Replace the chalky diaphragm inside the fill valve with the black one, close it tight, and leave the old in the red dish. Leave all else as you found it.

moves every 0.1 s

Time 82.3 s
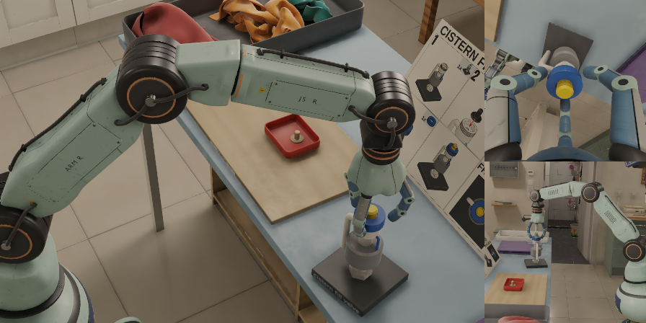C544 R556737465501600500560499420060t500462647i534519647m467519646e470661465

R500500500500445500500
R500500500500445500500
R500500500500444500500
R500500500500445500500
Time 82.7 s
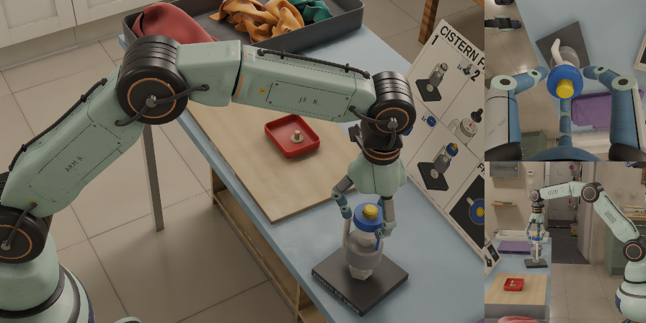C544 R556737465500600500600500491060t500462647i534519647m467519646e470662465

R500500500500445499500
R500500500500445499500
R500500500499446500500
R500500500499445500500
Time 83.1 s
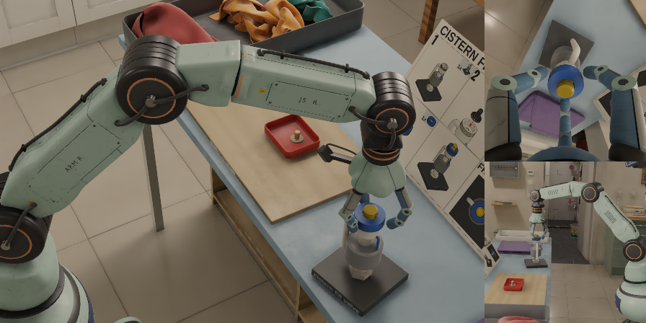C544 R556737464500600500574500567060t500462647i534519647m467519646e470662465

R500500501500445500500
R500500500500445500500
R500500500500448499500
R500500500500467499500
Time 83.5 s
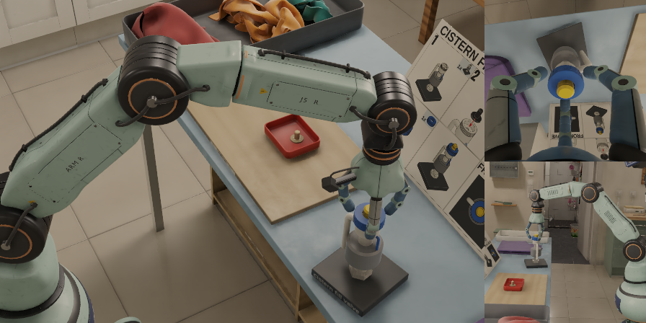C544 R556737465500600500502500600060t500462647i534519647m467519646e470662465

hold
hold
hold
Rt500506500i495498500m504498501
R500500500500501500500
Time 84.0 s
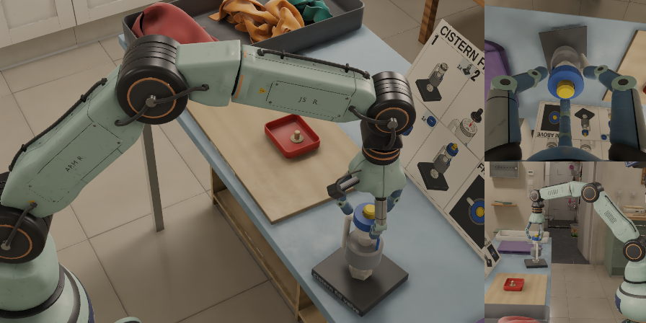C544 R556737465500600500492500600058t500463647i533519647m468518646e470661465

Rt500506500i495498500m504498500
R500500500500502500500t500506500i495497500m505497500
Rt500501500i500499500m505497500
R500500500500502500500t500506498i493496498m507496498
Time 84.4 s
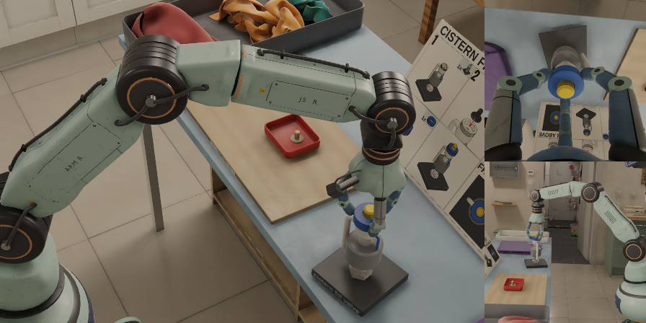C544 R556737464500600500494500600050t500468647i530517647m471517647e470661465

Rt500517493i479488491m520488491
R500500500500505500500t500528487i466481481m532481481
R500500500500524501500t500530485i463479478m535479478
R500500500500544501500t500529486m534480479
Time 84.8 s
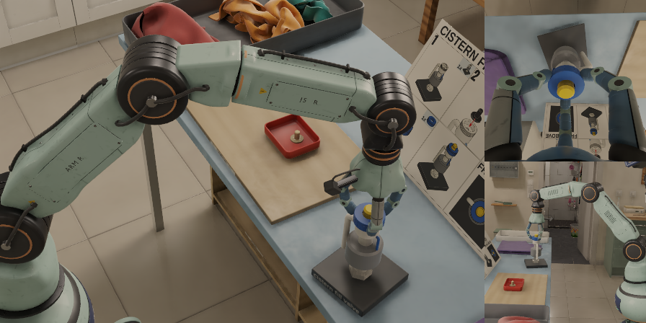C544 R556737464500600500511500599046t500470646i528517646m473516646e470662465

R500499500500553500500
R500499501500554500500
R500499501500554500500
R500499501500555500500
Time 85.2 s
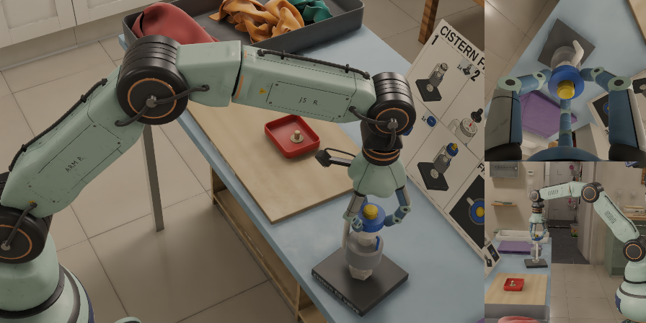C544 R556737464500600500579500561046t500470646i528516646m474516646e470662465

R501499501500556500500
R501499500500555500500
R501499500500555500500
R501499500500554500500
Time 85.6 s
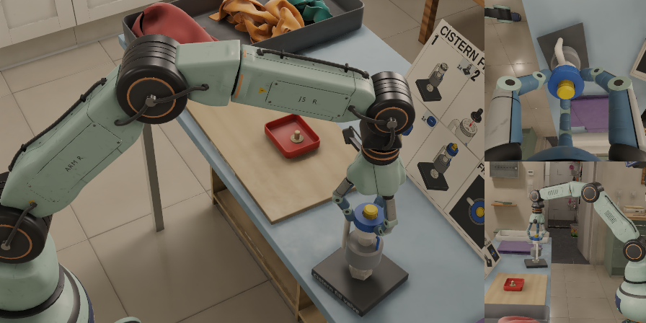C544 R556737465500600499598500481046t500470646i528516646m474515646e470661465

R501499500501554500500
R501499500501555500500
R501499500500555500500
R502499500500555500500
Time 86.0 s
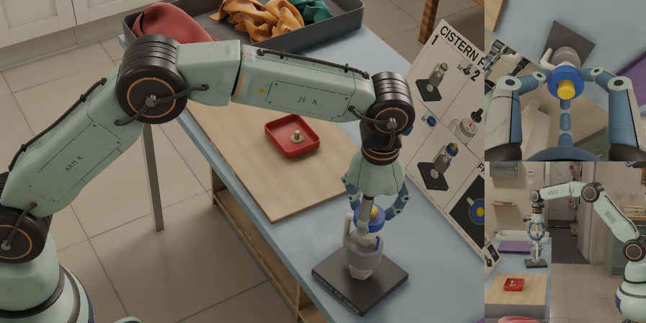C544 R556737465500600500553500415046t500470646i528516646m473515646e470661465

R502499499500554500500
R501499499500554500500
R501500499500556500500i466479479
R501499499500555500500
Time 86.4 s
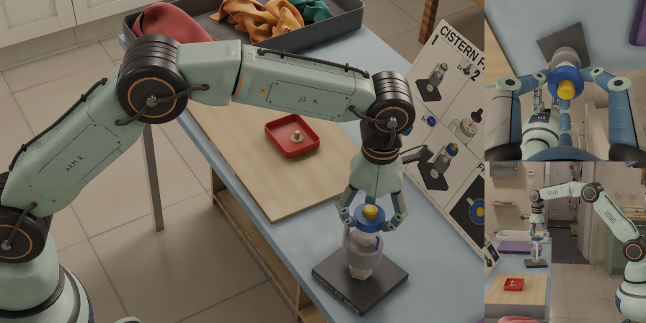C544 R556737465500600500474500404046t500470646i527517646m473515646e470662465

R501499499500555500500
R501499498500555500500
R500499498500555500500
R500499498500550500500
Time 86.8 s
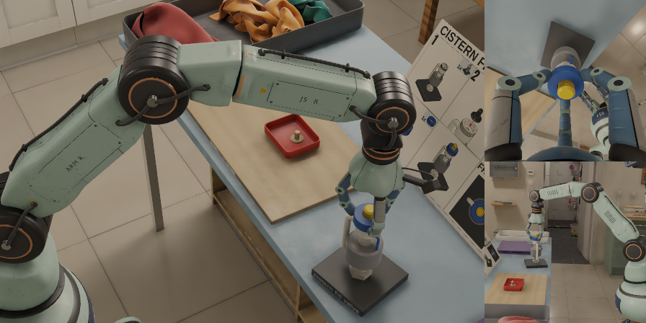C544 R556738465500600500411500455046t500470646i528516646m473515646e470662465

R500499498500531500500
R500499499500512500500
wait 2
Rt500522491i473483486m527484486
R500499498500499500500t500508498i490494497m510494497
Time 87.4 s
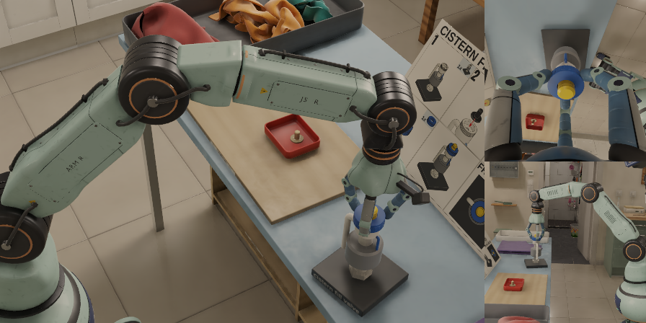C544 R556738465500600500402500481046t500470646i528517646m473515646e470662465

R500499498500498500500t500499500i501500500m499500500
R500500499500494500500t500497500i503502500m498502500
R500500499500474500500t500496500i504502500m497503500
R500500499500453499500t500494500i505502500m496504500
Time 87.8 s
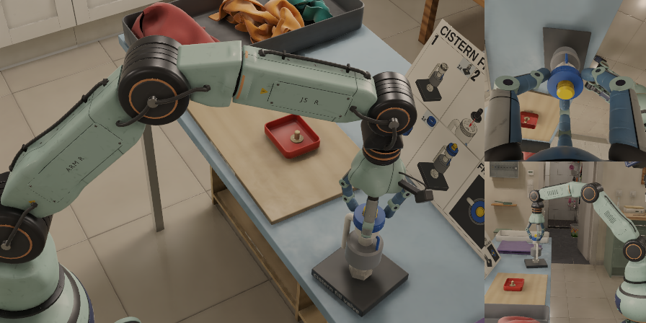C544 R556737465499600500407499464053t500466647i530518647m469517647e470662465

R500500500500443499500m496504500
R500500500500441500500t500497500i502501500m498502500
R500500500500441500500m499500500
R500500500500441500500m500499500
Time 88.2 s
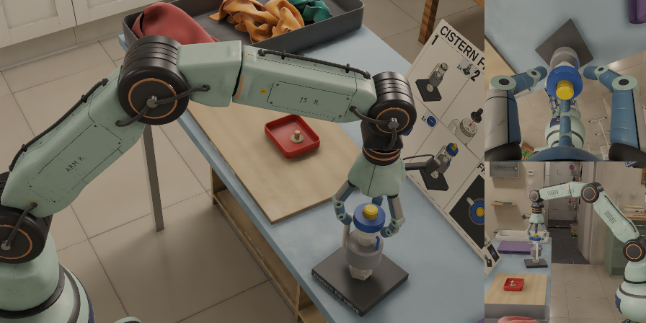C544 R556737464500600500468500405061t500461647i533520647m466520647e470662465

R500500500500442500500
R500500500500442500500
R500500500500441500500
R500500500500440499500
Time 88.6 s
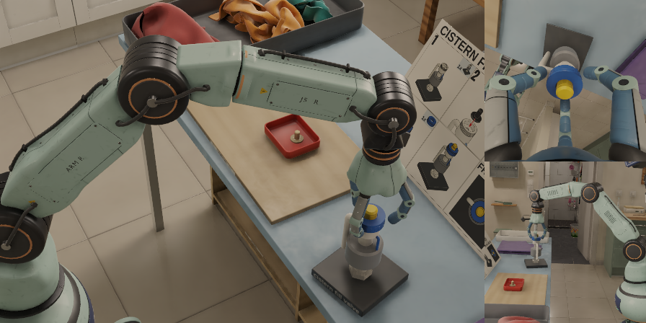C544 R556737465500600500554500416061t500461647i533520647m466519647e470662465

R500500500500442499500
R500500500500441500500
R500500500500441500500
R500500500500442500500
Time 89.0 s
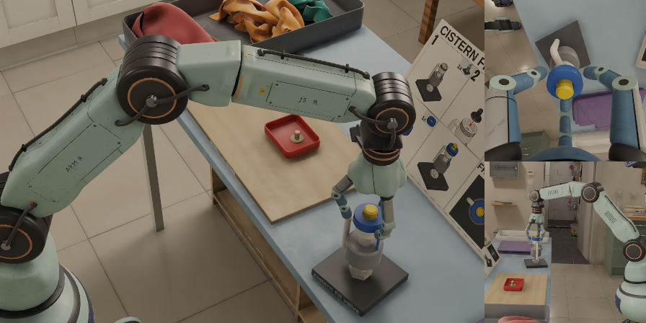C544 R557737465500600500599500489061t500461647i533520647m466519647e470661465

R500500500500442500500
R500500500500440500500
R500500500500442500500
R500500500500441499500
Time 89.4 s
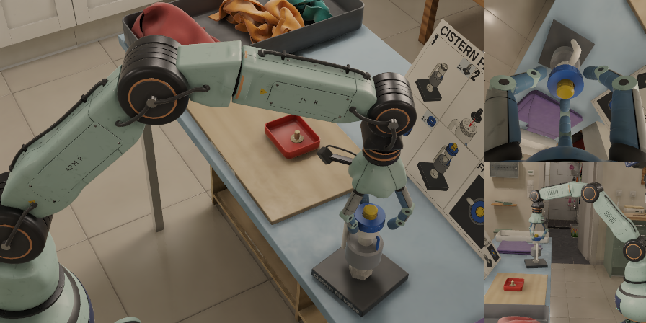C544 R556737465500600500571500570061t500461647i533520647m466519647e470662465

R500500500500442499500
R500500500499442500500
R500500500499440500500
R500500501500446500500
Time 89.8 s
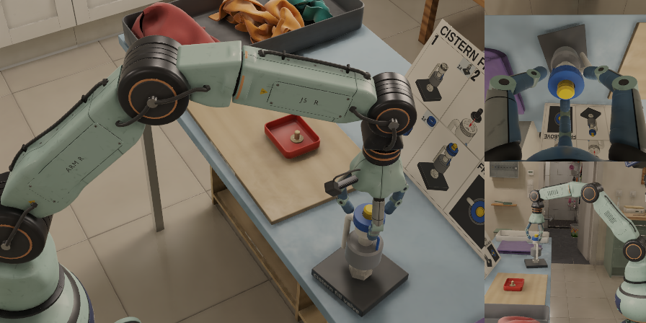C544 R556737464500600500490500600061t500461647i533520647m466519647e470662465

R500500500500466500500
R500500500500488499500
hold
hold
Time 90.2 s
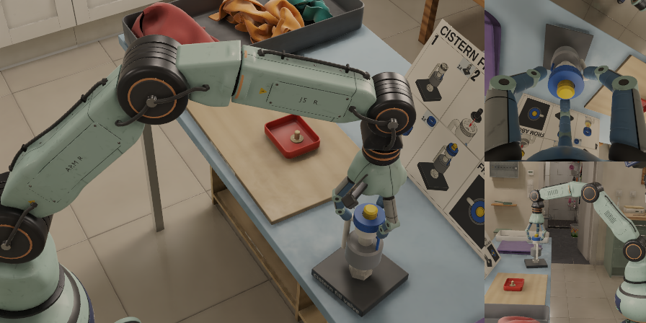C544 R556737465500600500460500592061t500461647i533520647m466519647e470662465

R500500500500501500500t500505500i496497500m505498500
R500500500500502501500
Rt500505500i496497500m505497500
R500500500500501500500t500505500i496498500m505497500
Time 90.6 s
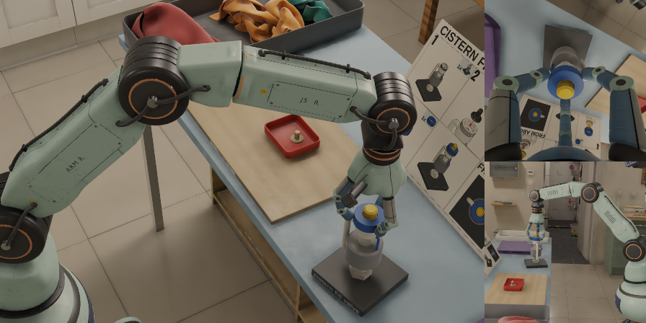C544 R556737465499600500462500593052t500466647i530517647m470517647e470662465

R500500500500502499500t500505500i496498500m501499500
Rt500501500i499500500m502499500
R500501500500501500500t500511496i485492495m515491494
R500501500500505501500t500521491i472484486m528483485
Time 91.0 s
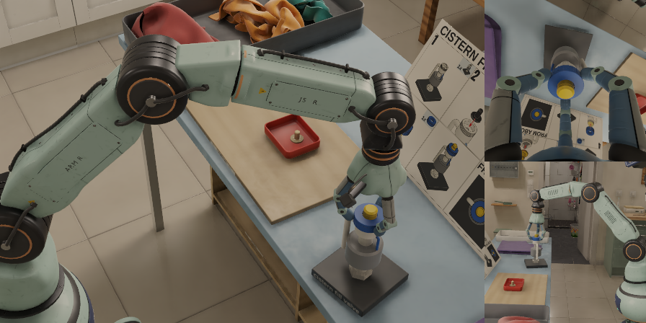C544 R556737465500600500464500593049t500468647i529516647m472517647e470662465

R500500500500524501500t500529486i464480478m536479477
R500500500500544500500i465481479m535479479
R500500500500554500500t500527487
R500499500500555500500
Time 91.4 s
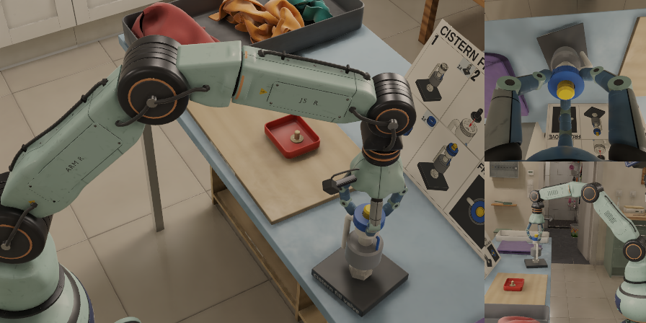C544 R556738464500600500518500598046t500470646i528515646m473516646e470662465

R500499500500556500500
R500499500500555500500
R500499500500554500500
R501499501500555500500
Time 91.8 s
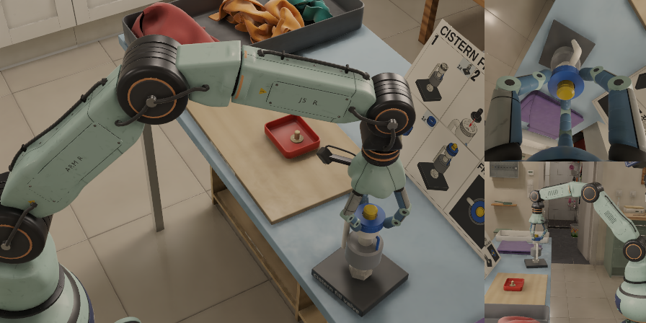C544 R556738464500600500585500553046t500470646i529515646m473516646e470662465

R501499500500555500500
R501499500500555500500i464483479
R501499500500555500500
R501499500500555500500
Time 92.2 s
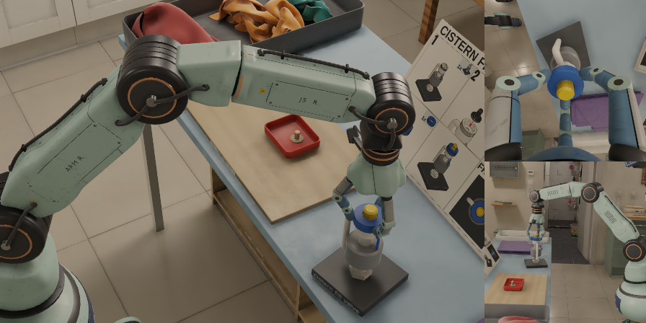C544 R556738465500600499596500473046t500469646i528515646m473515646e470662465

R501499500500555500500
R501499500500555500500
R501499499500555500500
R501499499500555500500
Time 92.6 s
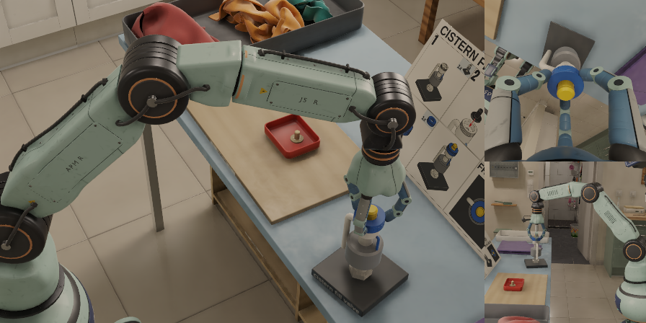C544 R556738465500600499545500411046t500469646i528515646m473515646e470662465

R501499499500555500500
R501499499500555500500
R501499499500554500500
R501499499500556500500
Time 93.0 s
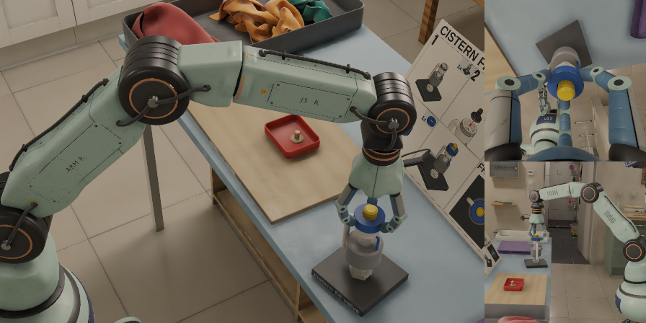C544 R556738465499600500465500406046t500469646i528515646m473515646e470662465

R500499499500555500500
R500499499500552500500
R500499499500532500500
Ri462486480m532478480
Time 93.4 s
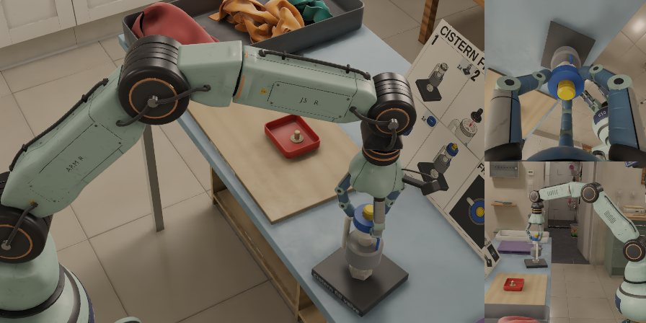C544 R556738465499600500415500448046t500470646i530512646m475518646e470662465

Ri461489480m530475480
hold
Rt500521492i469488486m523480487
Rt500507498i489497497m508493497
R501499498500500500500t500499500i501500500m499501500
Rt500497500i502502500m498502500
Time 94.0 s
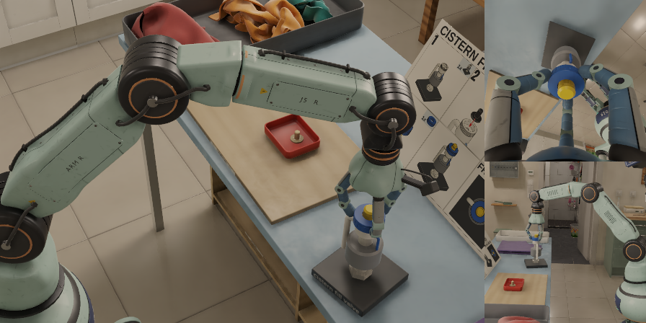C544 R556738465500600500413500450049t500468646i532512646m475520646e470662465

R500499498500499500500t500495500i504502500m496502500
Rt500483500i513511500m484506500
R500498500500499500500t500470500i521517501m470513499
R500490500t500475500i519516500m475510499
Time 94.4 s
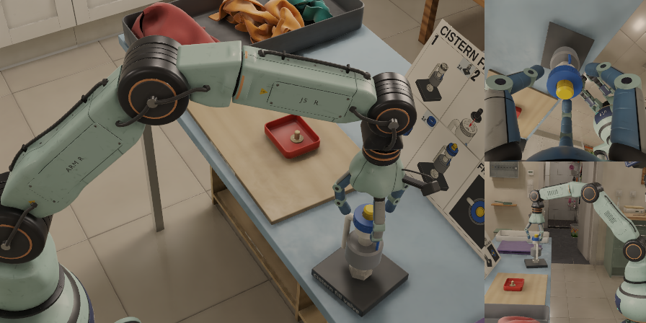C544 R556737465500600500414500449080t500451647i543521647m460526647e470662465

R499479500499498499500t500486500m486506500
R495468502497491494500m496501500
R491462505493484489500
R484466508488477485500
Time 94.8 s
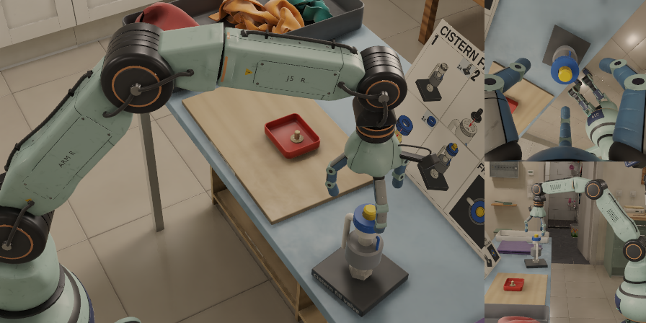C544 R555725465508600495421504438110t500437647i554531646m445532647e462655467

R479474510485473483500
R476482512482473482500
R476487512480475483500
R477490511478477484500
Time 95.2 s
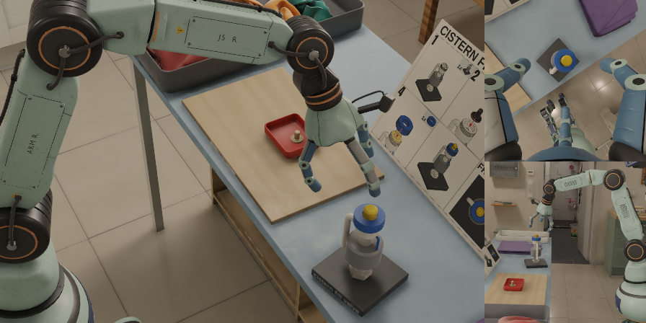C544 R546716470539590480453500412110t500437647i555531646m445532647e438642469

R478492511477478485500
R480493510478481488500
R482494508478483490500
R484495507476484491500
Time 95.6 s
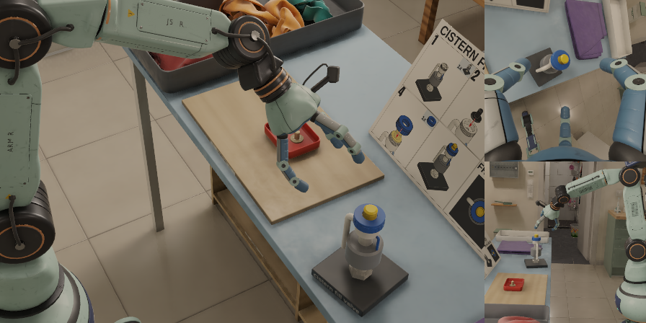C544 R538712474563571468479475405110t500437647i555531646m445532647e422637466

R486495507476485492500
R492497504485491495500
R498499501494497498500
hold
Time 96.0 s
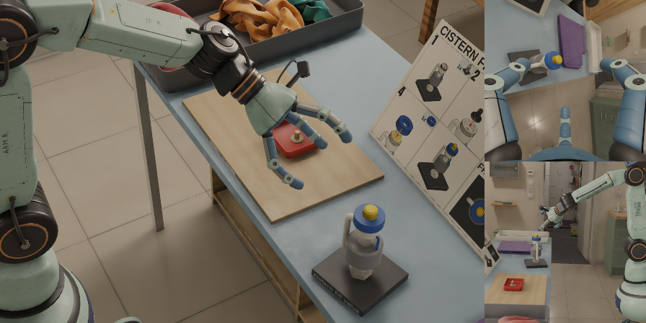C544 R534710476573557463490455411110t500437647i555531646m445532647e418636464

hold
hold
hold
R500500500
